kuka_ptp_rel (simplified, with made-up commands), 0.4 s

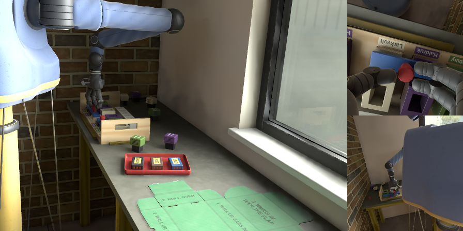R joints 89 37 -112 129 -72 -15 127, 525 -140 934, 0 1 -100, 60 80 1, 26, tips 0 -25 158, 15 23 161, -15 23 160. Torso joints 844. Base. Camera -1278 -1197 1518, 91 31 -28, 33 -94 6

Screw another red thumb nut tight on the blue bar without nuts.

PTP_REL {A1 0.54, A2 -0.67, A3 -1.18, A4 -0.44, A5 0.79, A6 0.11, A7 -41.54}
GRIP(25.9)
SET_torso({t1 3.6})
